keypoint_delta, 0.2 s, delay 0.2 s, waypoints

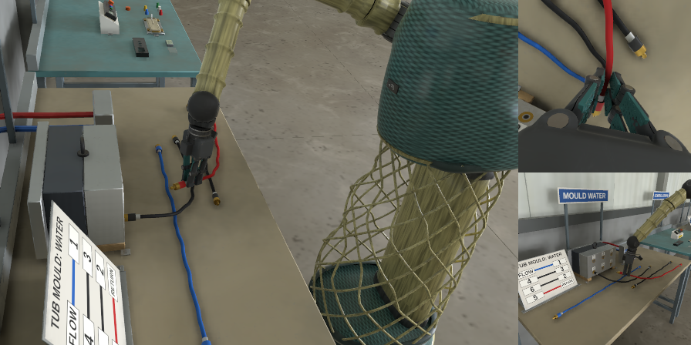R -93 840 1219, -8 100 -6, 67 0 -74, 12. Camera 925, 7 54 84, 99 -12 0

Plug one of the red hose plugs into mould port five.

R482503483508500495488499509
